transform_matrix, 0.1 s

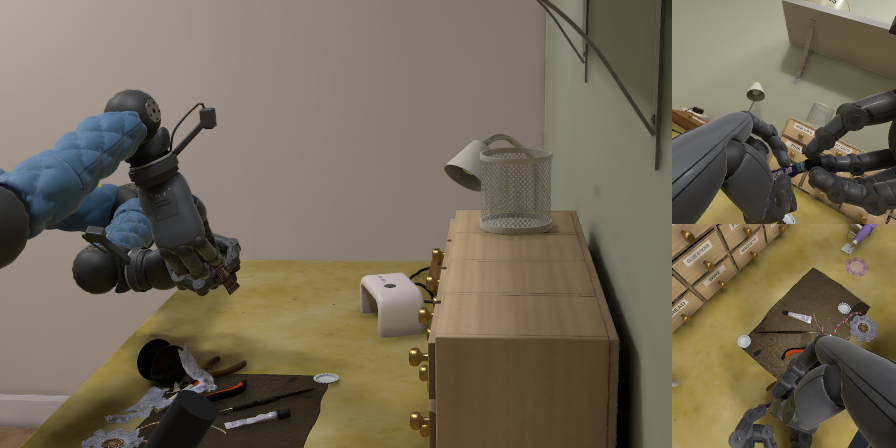R 599 100 938, 20 67 -72, 25 -74 -62, 2, tips 17 35 123, 24 52 124, 6 56 125, -13 49 121. L 610 130 902, 75 -61 -25, -65 -65 -39, 1, tips 17 -32 107, 25 -56 110, 6 -44 68, -13 -41 61. Camera 985 -1247 1303, -15 96 -23, 99 15 -3
right matrix: 0.948 0.252 0.195 0.599 0.060 -0.743 0.667 0.100 0.313 -0.620 -0.719 0.938; gripper: 0.002; thumb: 0.017 0.035 0.123; index: 0.024 0.052 0.124; middle: 0.006 0.056 0.125; ring: -0.013 0.049 0.121
left matrix: -0.079 -0.652 0.754 0.610 -0.459 -0.647 -0.608 0.130 0.885 -0.394 -0.248 0.902; gripper: 0.001; thumb: 0.017 -0.032 0.107; index: 0.025 -0.056 0.110; middle: 0.006 -0.044 0.068; ring: -0.013 -0.041 0.061

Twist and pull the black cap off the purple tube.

right gripper: 0.000; thumb: 0.018 0.044 0.120; index: 0.024 0.047 0.123; middle: 0.006 0.053 0.123; ring: -0.012 0.048 0.121
left matrix: -0.079 -0.652 0.754 0.610 -0.460 -0.648 -0.608 0.129 0.885 -0.395 -0.249 0.903; gripper: 0.000; thumb: 0.018 -0.035 0.106; index: 0.025 -0.052 0.108
